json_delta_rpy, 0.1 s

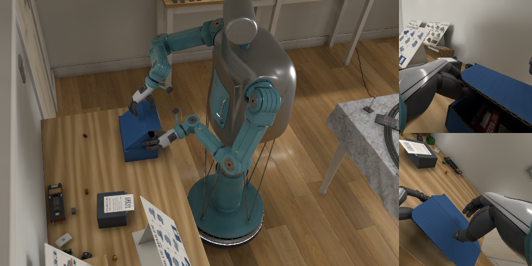R 442 -89 194, -8 -1 -100, 99 11 -8, 50, tips 15 14 124, 21 79 125, 4 79 126. L 451 18 98, 78 -37 -50, -52 -83 -20, 0, tips 19 -39 124, 22 -57 127, 4 -50 124. Base. Camera 689 1256 1453, -25 -66 -71, -95 29 7

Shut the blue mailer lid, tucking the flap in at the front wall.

{"right": {"position": {"x": -0.4, "y": 0.1, "z": 0.0}, "rotation": {"roll": -0.2, "pitch": 0.1, "yaw": -0.5}}, "left": {"grip": 0.01}}
